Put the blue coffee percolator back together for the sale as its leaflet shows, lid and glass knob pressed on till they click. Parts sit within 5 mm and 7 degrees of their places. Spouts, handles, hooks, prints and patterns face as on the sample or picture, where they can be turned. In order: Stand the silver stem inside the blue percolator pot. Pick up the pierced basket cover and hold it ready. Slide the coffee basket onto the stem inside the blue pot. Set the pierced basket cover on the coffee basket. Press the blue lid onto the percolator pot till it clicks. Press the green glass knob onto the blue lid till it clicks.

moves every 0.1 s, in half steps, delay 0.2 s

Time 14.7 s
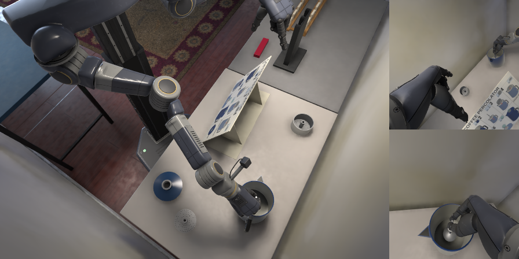C562 R531721297541588526550502413000t515534625i517551625m506544566r490542559l479541553e457661372 L542634398499600497435501576072t515512623i515394624m506457574r490460566l479461560e536624485

R497500500
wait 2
R497496502t501507498i500498499
R497494502t500502500i500499500
Rt500499500i500501500
R497496500t500498500i500502501
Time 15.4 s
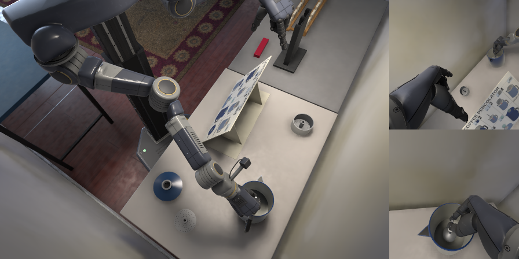C562 R531721297541588526550502413000t515533625i517551625m506544566r490542559l479541553e457662372 L542634398499600497435501576072t515512623i515394624m506457574r490460566l479461560e536624485

Rt500497500i499503501
Rt500497499i499505501
Rt501490499i498519501m500500504r500499503l500499502
Rt500488499i498520500m500500506r500499505
Rt500493500m500500502
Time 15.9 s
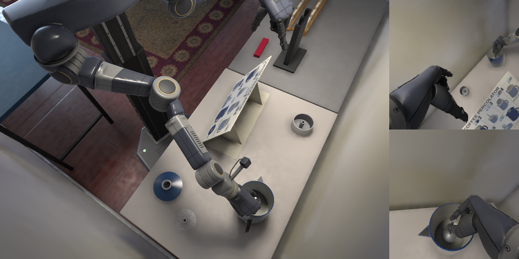C562 R531721297541587526550502413004t515529625i516554626m506544566r490542559l479541553e457661372 L542634398499600497435501576072t515512623i515394624m506457574r490460566l479461560e536624485

Rt499500500i500504499m500500502r500500504l500500502
Rt500503500m500500502
Rm500499503l500500502 Le507514490
Rm500500502l500500502e502494496 Le513526477
Rm500500502 Lt500499500i500501500e516534472
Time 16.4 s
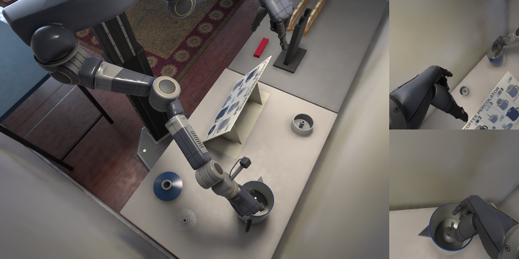C562 R531721297541587526550502413022t515521624i515572626m506543571r491541564l478540556e457661372 L542634398499600497435501576072t515512623i515394624m506457574r490460566l479461560e536624485

R498486501r500499501 L496486501500496500500t500491502i500508502
R496470501500502500500l501499501 L496464501500490500500t500488501i500512501
R480456497499508498500 L498452494497482500500t500485501i500515501
R457452493499514498500 L501452484497472500500t500489500i500512500
R433470488502520499500e505496536 L507478470497466500500t500489500i500512500e517468457
